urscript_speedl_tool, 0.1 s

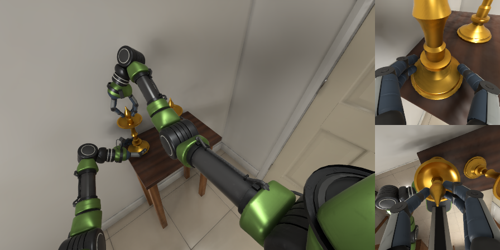R -267 430 555, 0 100 0, 90 0 43, 24, tips 0 -23 147, 12 19 148, -12 19 148. L -269 649 548, 41 46 79, 85 11 -51, 80, tips 0 49 145, 12 -46 147, -12 -49 146. Base. Camera 1478, 0 67 74, 100 0 0

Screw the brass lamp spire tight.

speedl(in_tool([0.000, 0.002, 0.009, -0.01, 0.00, 2.10]), a=5) # right
rq_move(238) # right
set_thumb([0.000, 0.055, -0.019]) # right
set_index([0.000, -0.029, -0.013]) # right
set_middle([0.000, -0.039, -0.010]) # right
speedl(in_tool([0.000, 0.000, 0.000, 0.00, 0.00, 0.00]), a=5) # left
rq_move(97) # left
set_thumb([0.000, 0.000, 0.000]) # left
set_index([0.000, 0.000, 0.000]) # left
set_middle([0.000, 0.000, 0.000]) # left
set_base([0.000, 0.000, 0.00])
